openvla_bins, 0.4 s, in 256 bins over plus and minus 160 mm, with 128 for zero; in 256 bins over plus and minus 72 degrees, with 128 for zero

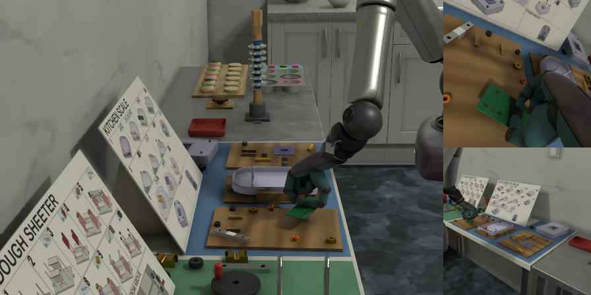R 179 128 1466, 2 94 33, -84 -16 52, 4, tips 17 31 106, 19 56 108, 7 44 66, -10 40 59, -21 40 53. Base. Camera 641, -2 -94 -33

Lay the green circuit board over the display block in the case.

129 96 191 127 105 120 2 128 128 128 128 128 128 128 128 128 128 129 127 128 128 128 128 128 128
